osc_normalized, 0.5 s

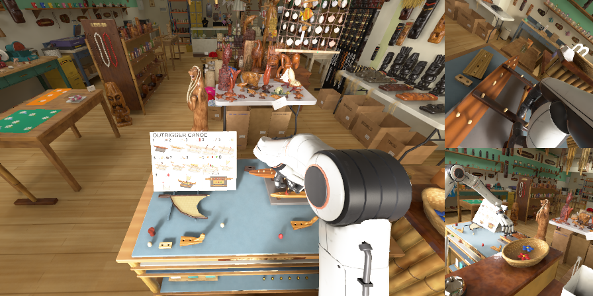R 642 119 84, 2 -1 -100, 39 -92 2, 1, tips 25 50 154, 26 82 156, 9 64 89, -14 61 80, -31 59 72. Base. Camera 21 190 758, 72 30 -62, 38 -92 0

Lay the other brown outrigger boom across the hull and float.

[-0.001, 0.003, 0.009, 0.000, 0.000, 0.000, 0.91, -0.014, -0.114, 0.052, -0.020, 0.109, 0.055, 0.000, 0.000, 0.000, 0.000, 0.000, 0.000, 0.000, 0.000, 0.000, 0.000, 0.000, 0.000]
